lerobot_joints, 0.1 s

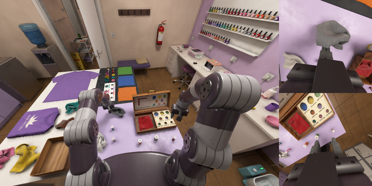R joints 18 12 7 128 -1 30 0, 355 -283 1108, 5 -2 -100, -30 -95 1, 42. L joints 6 50 26 67 -1 28 6, 566 243 933, 15 2 -99, 19 -98 1, 2. Torso joints 821. Base. Camera 25 -5 1699, 70 -4 -71, -6 -100 0
{"right_j1.pos": 17.7, "right_j2.pos": 11.6, "right_j3.pos": 7.2, "right_j4.pos": 127.7, "right_j5.pos": -0.5, "right_j6.pos": 30.0, "right_j7.pos": 0.5, "right_grip.pos": 45, "left_j1.pos": 5.9, "left_j2.pos": 50.0, "left_j3.pos": 25.9, "left_j4.pos": 67.3, "left_j5.pos": -0.9, "left_j6.pos": 28.2, "left_j7.pos": 5.8, "left_grip.pos": 2, "t1.pos": 820.5, "forward.pos": 0.0, "left.pos": 0.0, "turn_left.pos": 0.0}

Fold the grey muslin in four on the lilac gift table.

{"right_j1.pos": 17.7, "right_j2.pos": 11.6, "right_j3.pos": 7.2, "right_j4.pos": 127.8, "right_j5.pos": -0.5, "right_j6.pos": 29.9, "right_j7.pos": 0.4, "right_grip.pos": 45, "left_j1.pos": 5.8, "left_j2.pos": 41.0, "left_j3.pos": 28.1, "left_j4.pos": 74.2, "left_j5.pos": -1.5, "left_j6.pos": 24.4, "left_j7.pos": 2.4, "left_grip.pos": 1, "t1.pos": 820.5, "forward.pos": 0.0, "left.pos": 0.0, "turn_left.pos": 0.0}
